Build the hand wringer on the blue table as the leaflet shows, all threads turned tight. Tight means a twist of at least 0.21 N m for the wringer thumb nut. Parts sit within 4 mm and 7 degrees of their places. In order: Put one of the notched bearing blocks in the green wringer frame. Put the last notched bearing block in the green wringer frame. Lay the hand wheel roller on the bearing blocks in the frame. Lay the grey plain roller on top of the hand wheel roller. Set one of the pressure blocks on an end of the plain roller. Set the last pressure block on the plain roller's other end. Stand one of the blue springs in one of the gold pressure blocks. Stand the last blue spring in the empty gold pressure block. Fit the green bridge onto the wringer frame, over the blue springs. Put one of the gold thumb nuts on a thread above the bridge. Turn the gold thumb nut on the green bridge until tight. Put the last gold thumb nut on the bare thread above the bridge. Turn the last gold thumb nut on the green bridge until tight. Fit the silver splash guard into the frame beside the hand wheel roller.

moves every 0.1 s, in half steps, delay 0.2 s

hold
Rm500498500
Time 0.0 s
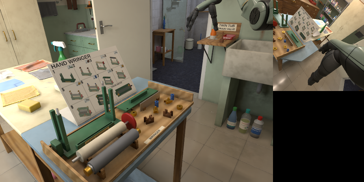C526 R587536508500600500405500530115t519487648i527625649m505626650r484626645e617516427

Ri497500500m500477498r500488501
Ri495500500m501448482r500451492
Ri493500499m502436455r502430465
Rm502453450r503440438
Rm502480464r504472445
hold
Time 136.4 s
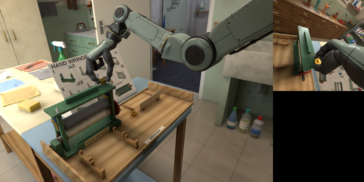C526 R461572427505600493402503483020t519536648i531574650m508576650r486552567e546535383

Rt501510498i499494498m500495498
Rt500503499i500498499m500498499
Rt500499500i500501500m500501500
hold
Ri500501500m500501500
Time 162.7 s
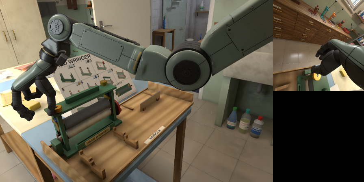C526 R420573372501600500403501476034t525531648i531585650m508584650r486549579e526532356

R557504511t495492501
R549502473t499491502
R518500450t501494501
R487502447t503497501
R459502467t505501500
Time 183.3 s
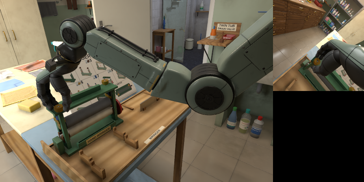C526 R433573379501600501405501530038t519527648i531584650m508585650r487549579e539546350

R498500501498428501500
R500500500497428499500
R500498500497436499500
R500496500498464501500
hold
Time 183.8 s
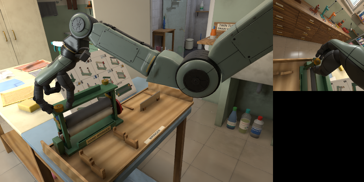C526 R433573379500600501407501463038t519527648i531584650m508585650r487549579e533538360

hold
hold
Rt500502500i500498500m500497500
Rt500505500i500495500m500494500
Rt500508500i500492500m500491500
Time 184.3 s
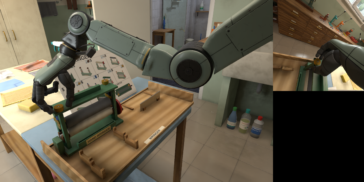C526 R433573379500600500411500454038t519527648i531584650m508585650r487549579e533537361

R500500500t500510500i500490500m500495500
Rt500508500i500496500m500495500
Rt500499500i500499500m500498499
Rt501512496i499494498m500492497r500500498
Rt503525491i498487496m499486494r500500496
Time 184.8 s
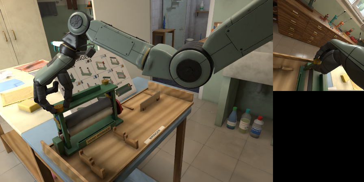C526 R433572379500600500411500454023t519535649i531577650m508577651r487549579e533537361

R500500500500506500500t504533487i497483494m499483492
R500500500500530500500t503531488r500500497
R500500500500552500500t503532487i497483494m499482492r500500497
R500498500500560500500t503532488m499482493r500500497
R500498500500560500500r500501497
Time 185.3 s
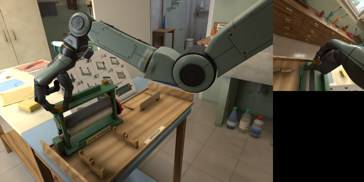C526 R433573378500600500403500474019t520537648i530575650m508576649r487549574e536541358

R500500500502560499500r500501497
R500500500502552499500
R500498500501530502500t503532487r500501497
hold
hold
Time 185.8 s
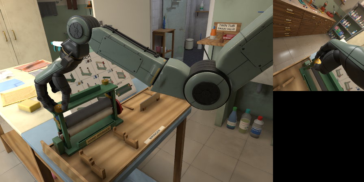C526 R433573378500600500402500521019t520537648i530575649m508576650r487550570e539546350

R501498502500522500500r500502498
R501498502500546500500
R500498500502554499500
R500498500502554499500
R500498500500554500500
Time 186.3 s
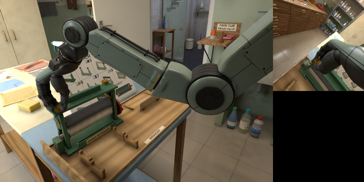C526 R433573378500600500412500548019t520537648i530575650m508576650r487552567e539547346

R501498502500550500500
R503498501500530500500
hold
hold
hold
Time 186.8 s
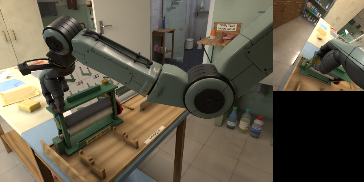C526 R433573378499600500434500575019t520537648i530575650m508576650r487552567e536545342

R501498502499522498500
R501498502499544498500
R500498500502550499500t502532487
R502498499502550499500
R503498501500552500500
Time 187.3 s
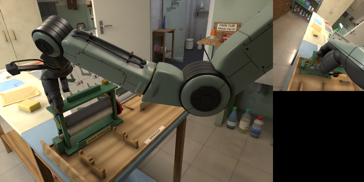C526 R432573378500600500455500589019t520537648i530575650m508576650r487552567e531542340

R503498501500548500500
R503498501500528500500
R503498501500510500500
hold
hold
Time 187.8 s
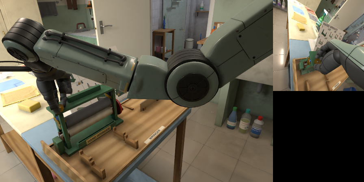C526 R432573378499600501487499599019t518537648i530574649m508576650r487552567e524535338

R503498501500500500500
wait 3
Rt503528490i498487496m500484493
Rt501512497i499495499m500493498
Rt500499500i500501500m499500500
Rm499500500
R502500499m500501500
Rt500501500i500501500
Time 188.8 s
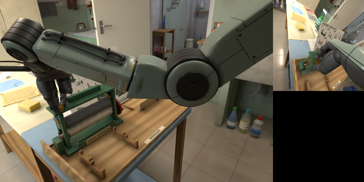C526 R432573378499600501488499599022t518535648i531575650m507577651r487552567e524535338

Rt500499500i500502500m500503500
Rt500495500i500506500m500507499r500499502
Rt501492500i500509500m500508499r500498506
R500500500t501494500i500507500m500505499
Rt501498500i500503500m501504500r500499506
Rr500499506
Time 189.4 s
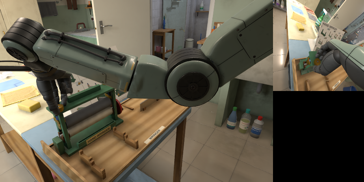C526 R432573378499600501487499599037t519527649i531584650m508583649r487550572e524535338

Rm501503501r500499506
R502502503r500499504
R505504504499496498500m500503501r500499502
R505504504499472498500
R502504503499442498500m499503501
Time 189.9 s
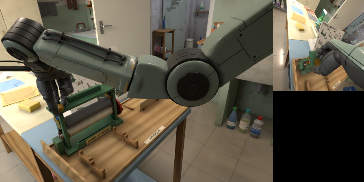C526 R433573378500600501486499599038t519528648i531585650m509584649r487549579e524535338

R502500503498426501500
R501500502498424501500
R500500500498424501500m500499500
R499500498498426501500
R500500500498428501500
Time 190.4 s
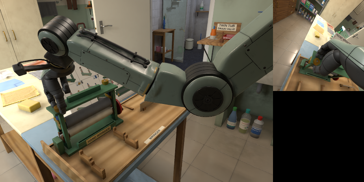C526 R433573379501600500424500565038t519528648i531585650m508586650r487548579e536546343

R500500500498428501500
R500500500498428501500
R500500500498428501500m500499499
R500500500498428501500
R495500496498434501500
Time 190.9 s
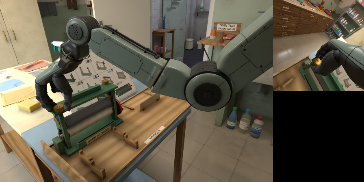C526 R433573378501600501400501509038t519528648i531585650m508585650r487548579e539545352

R480498473498460501500m500501500
R462496456m500501501
R447498465
R436498493
R443498537t498506499
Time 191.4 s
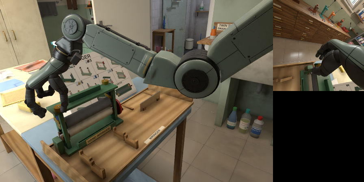C526 R426573372501600500403501478043t522523649i531585650m508585650r487548579e531538354

R469500570t497504500
R522498571t498501500
R565498546t499500500
R567498490t500499500
R544498446t500499500
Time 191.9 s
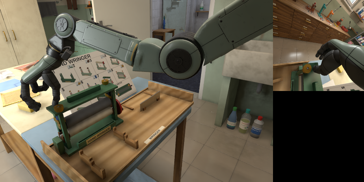C526 R425573385500600500402500478037t519529649i531585650m508585650r487548579e530534361

R510502434
R481504445
R455502467t502504500
R439498494t502507499
R442498535t499508499
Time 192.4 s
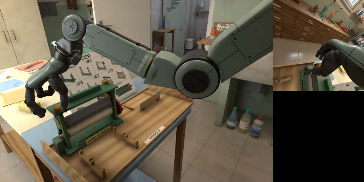C526 R426573372500600500402500478044t522522649i531585650m508585650r487548579e532539354

R465498568t496506499
R519498571t497502500
R564498547t498499500
R567498490t500497500
R548498450500496500500
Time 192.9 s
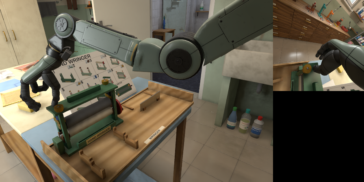C526 R425573385500600500402500478035t519530648i531585650m508585650r487548579e530534361

R530504462502482499500
R518506491501466497500
R508502505499446498500
R502500503499438498500
R502500499499460498500
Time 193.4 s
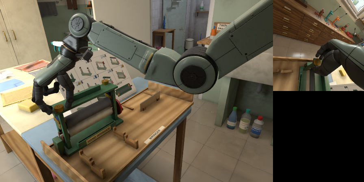C526 R433573379500600501411500454038t520528648i531585650m508585650r487548579e533537361

R501500497
hold
hold
Rt500501500i500498500m500498500
Rt500505500i500495500m500494500
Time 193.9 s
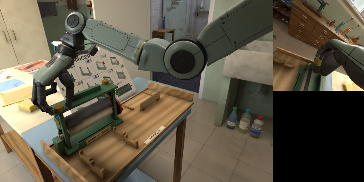C526 R433573379500600500421500439038t520528648i531585650m508585650r487548579e529532364

Rt500508500i500492500m500491500
Rt500510500i500490500m500490500
Rt500509500i500495500m500495500
Rt500503500i500501500m500501499
Rt500506498i499496499m500495498
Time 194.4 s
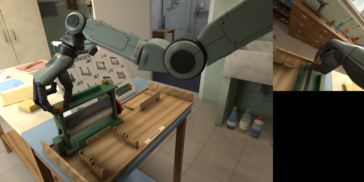C526 R433573379500600500421500439022t520536649i531576650m508577651r487548579e529532364

Rt502518494i498489497m500488495r500500497
Rt503529489i497482494m499481493r500500496
Rt503531487i497481493m499482492
R501500502500506500500t503532487i497480493m499482492r500500497
R500498500500528500500i498482494r500500497
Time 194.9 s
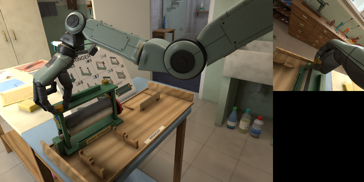C526 R433573379500600500421500439018t520538648i531575650m508576650r487548576e529532364

R500498500500550500500r500500497
R500498500500560500500t505532487i497483494r500501497
R500498500501562502500t508531487r500501497
R500498500503560501500
R501498502502554499500t508530489i496485495m499482493r500501497
